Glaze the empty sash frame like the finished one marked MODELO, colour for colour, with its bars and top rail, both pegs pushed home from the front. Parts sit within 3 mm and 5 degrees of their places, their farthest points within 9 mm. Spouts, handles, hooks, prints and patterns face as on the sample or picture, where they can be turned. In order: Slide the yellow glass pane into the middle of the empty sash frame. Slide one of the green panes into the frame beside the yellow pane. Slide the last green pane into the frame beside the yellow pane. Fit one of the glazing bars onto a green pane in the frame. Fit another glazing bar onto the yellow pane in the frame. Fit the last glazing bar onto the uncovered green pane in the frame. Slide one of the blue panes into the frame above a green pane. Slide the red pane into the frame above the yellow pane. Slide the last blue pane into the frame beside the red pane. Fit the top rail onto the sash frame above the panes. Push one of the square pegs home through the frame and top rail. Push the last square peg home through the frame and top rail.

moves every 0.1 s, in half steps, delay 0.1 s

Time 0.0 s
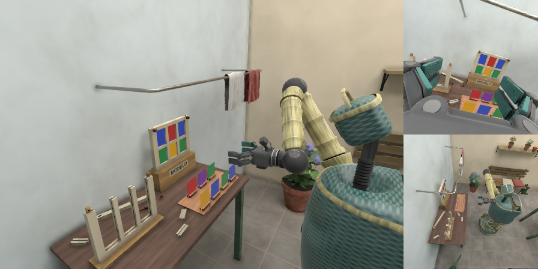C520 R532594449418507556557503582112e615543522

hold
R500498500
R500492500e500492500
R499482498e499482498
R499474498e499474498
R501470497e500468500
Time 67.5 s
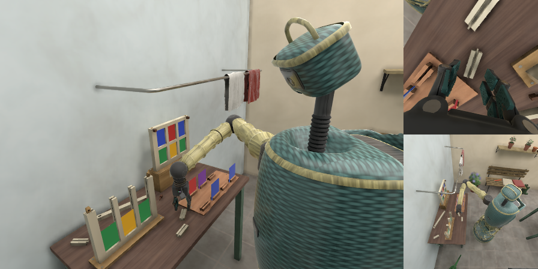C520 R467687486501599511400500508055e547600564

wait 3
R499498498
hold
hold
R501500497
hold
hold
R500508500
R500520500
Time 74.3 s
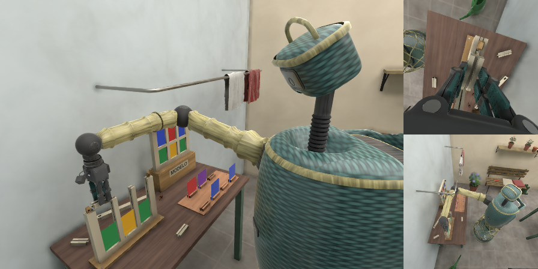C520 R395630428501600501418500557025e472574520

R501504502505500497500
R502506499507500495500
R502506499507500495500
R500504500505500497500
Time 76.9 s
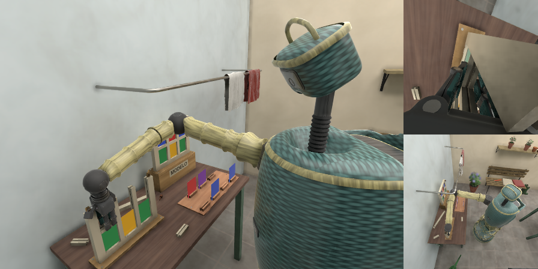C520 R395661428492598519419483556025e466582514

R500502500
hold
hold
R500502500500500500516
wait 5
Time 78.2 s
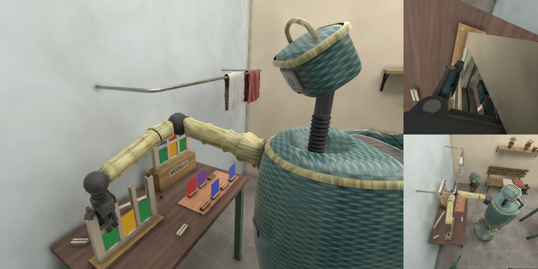C520 R395661428492598519419483556042e466582515

R509462492
R528446481e505482504
R550444463
R570456450
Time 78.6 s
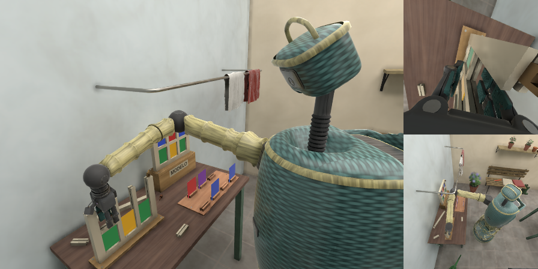C520 R399652425492598519419483556042e467579515

R585476451499498506513
R595498466499496516500
R598520491498494526500e533508541
R593538516496490529500e547524558
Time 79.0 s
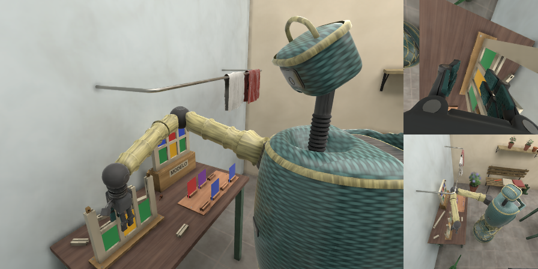C520 R418648416483597518419475554055e469574516

R582554538497488527500e558534570
R569560554496490519500e566542574
R563566563497492507500
R557568568500496493500
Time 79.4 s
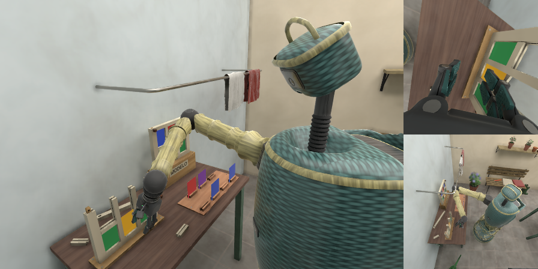C520 R435660426464592514421462549055e481581531

R558566570499498481500
R564562568498498472500
R570556566497500468500
R575552563497502468500e568530543
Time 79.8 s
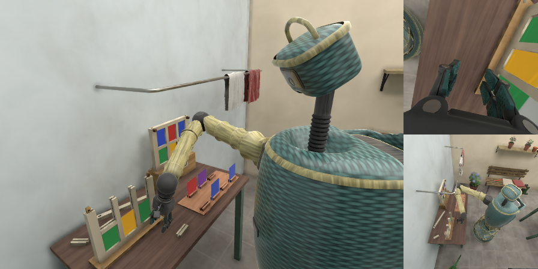C520 R449675441478597512415475547055e496588544

R577546556498500470500
R574540551498500472500
R560530541499500477500
R543522527499500484500
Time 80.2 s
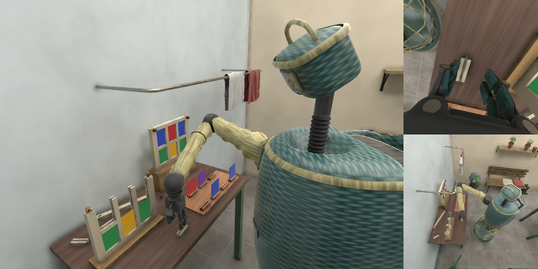C520 R465685454499600510412495548055e511594553

R522510511499500491500
R508504504
hold
hold
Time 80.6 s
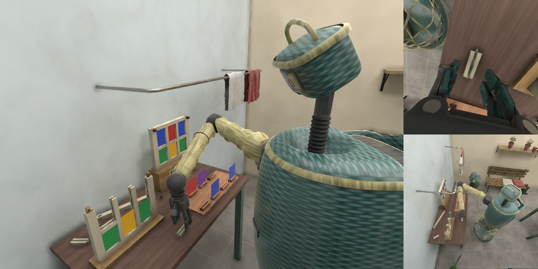C520 R469687457505599509412500548055e517595555

hold
hold
R501498497
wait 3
R502508499e492492496
R502520499
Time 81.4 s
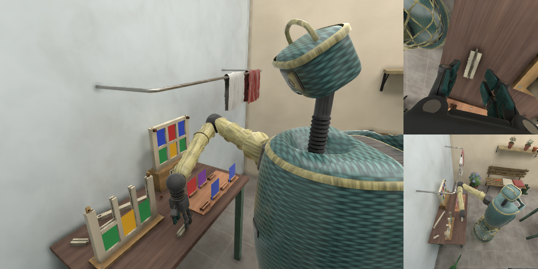C520 R469688457505599509412500548055e516595555

R499532498502502499500
R500538500
R498532501
R502522499
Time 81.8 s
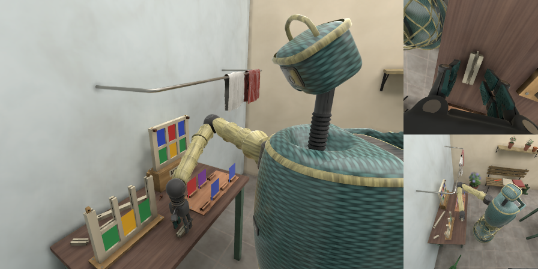C520 R469695457506599510413500549055e512596553

R502510499
hold
hold
R501500497500500500460
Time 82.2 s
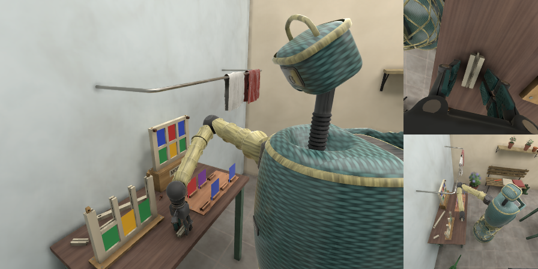C520 R469697457506599510413500548055e512596553

R501500497500500500460
R500500500500500500460
R500498500500500500466
hold
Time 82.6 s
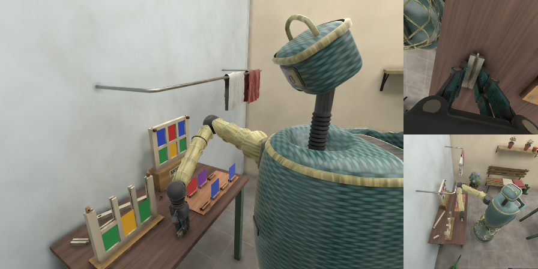C520 R469697457506599510413500549025e512596553

hold
hold
hold
R500488500
R499472498
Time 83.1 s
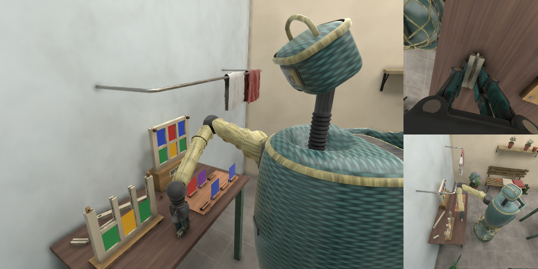C520 R469696456506599510413500548025e512596553

R492450496
R481428494
R471414493e504478502
R465408492497502499500e502472499
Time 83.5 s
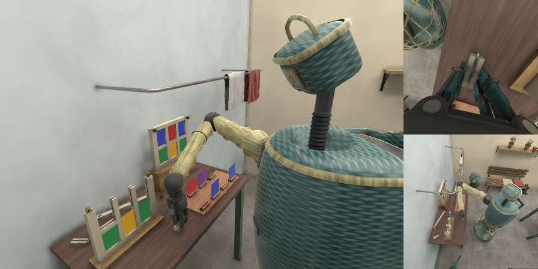C520 R466684456506599510412500548025e513592554

R463406492e499468498
R459406490498500501500
R455408487499500503500
R449408489498502504500
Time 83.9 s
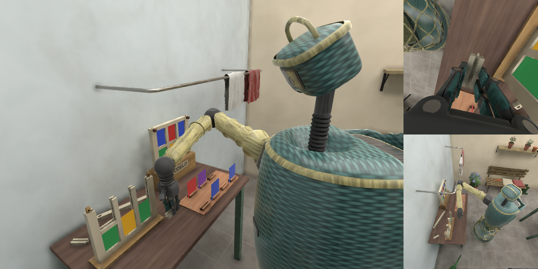C520 R458663454505600508413500549025e513586553

R446414489498502504500
R440416488496502505500
R438420487496504505500e473476482
R433422488496504505500e473476482
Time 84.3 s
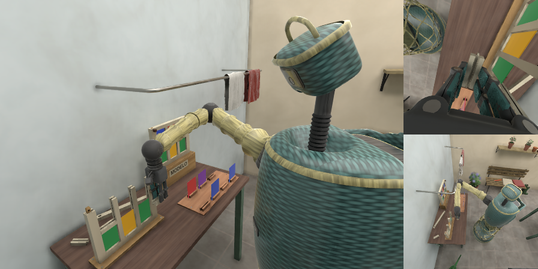C520 R444641451501600505414499551025e508576549

R429428488496502505500
R424434489497504507500
R417448489498504504500
R411466494498504501500
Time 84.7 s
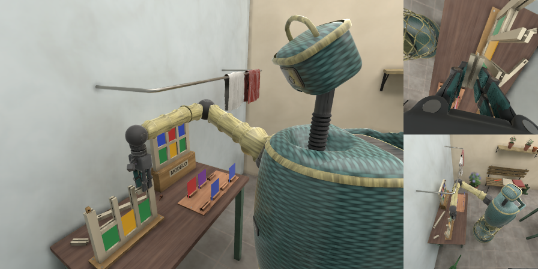C520 R429628449498600502415497553025e503571545

R410488496497504499500e454494469
R421504498497504499500e459502472
R445512501500504500500e467506477
R468510500e481504486
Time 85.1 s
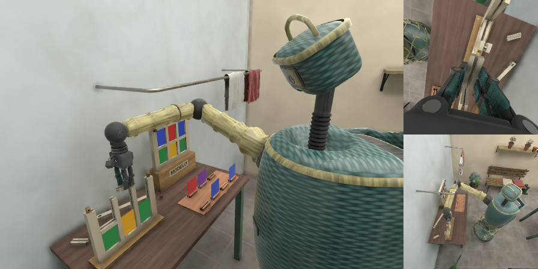C520 R411626448500600500417500555025e493569538

R487506499500500500500
R497502499
hold
hold
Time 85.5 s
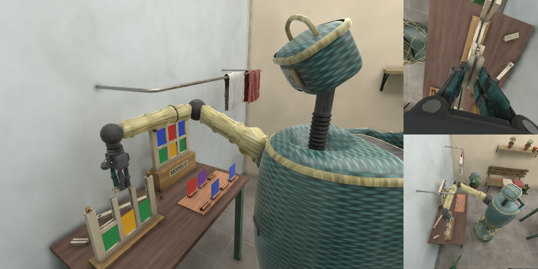C520 R408627448500600500417500556025e490569536

R502502499
R501506497500502500500
R499508498
R499508498
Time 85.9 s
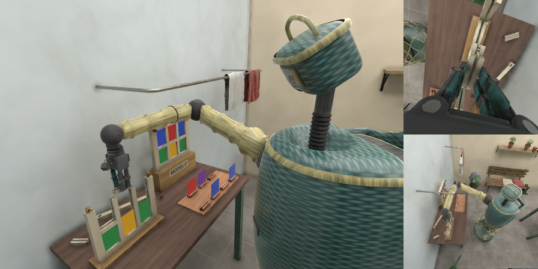C520 R408628448500600500417500557025e490569536

R502508499
R502510499
R501508502502500499500
R502506503503500498500
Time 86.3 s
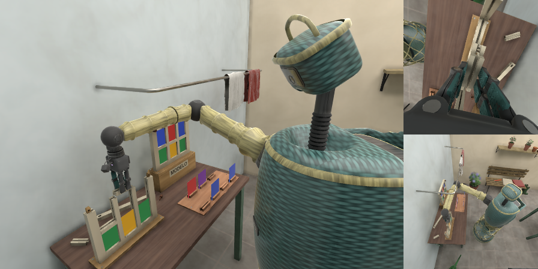C520 R408630448500600500418500557025e490570536

R503506501505500497500
R502506499507500495500
R501506497507500495500
R501506497505500497500
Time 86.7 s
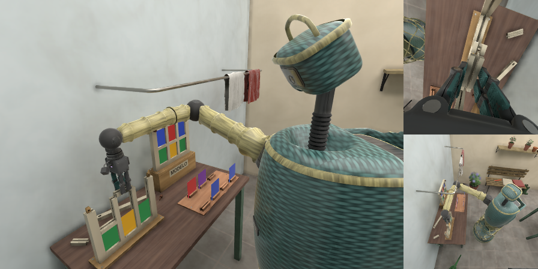C520 R408631448503600504417500556025e488570535

R499510498505500497500
R499516498505500497500
R501528497505500497500
R501538497504500499500
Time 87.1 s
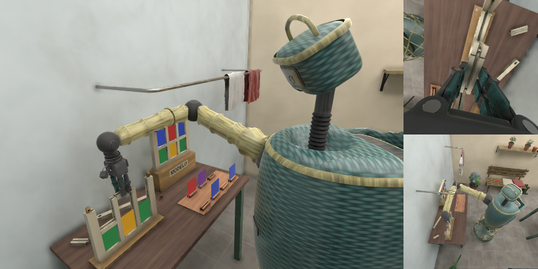C520 R408635448506599509417500556025e485570532

R501554497505500504500
R501566497507500510500
R503570498510500518500
R505568497512500521500e497522502
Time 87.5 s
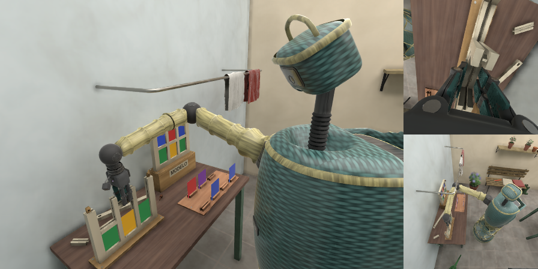C520 R408647448501599513418494557025e484572532

R503556498510500515500e496520501
R502546499505500507500e493518497
R501532497
R502520499
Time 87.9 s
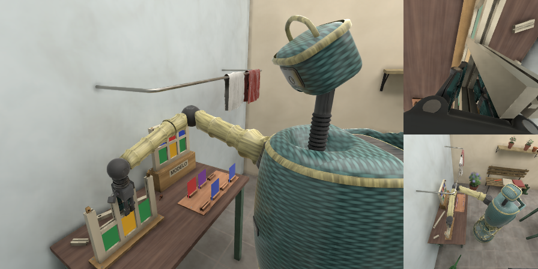C520 R408659448492598519419483556025e483576531

R502508499
R502502499
hold
hold
R502502499500500500516
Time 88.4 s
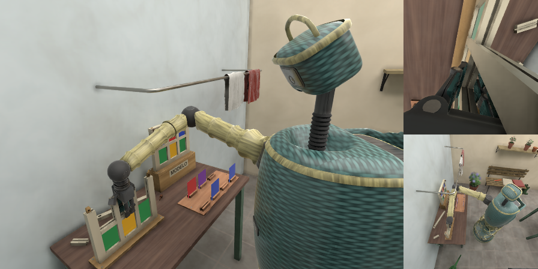C520 R408661448492598519419483556025e482577531

hold
hold
hold
R500492500
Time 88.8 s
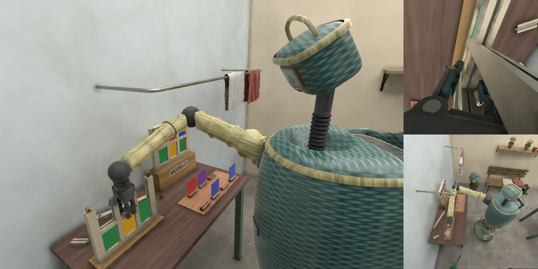C520 R408661448492598519419483556042e482578531

R499480498
R499460498
R500434500
R502414499
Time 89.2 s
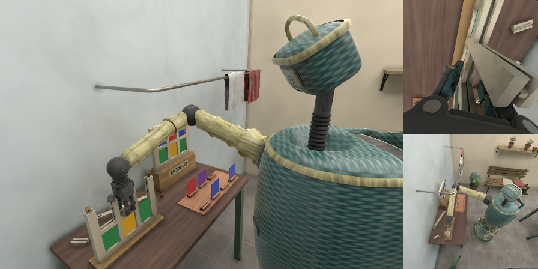C520 R408655448492598519419483556042e483576531

R501400497e510468500
R499396498500500500513
R499398498
R487410502499504506500
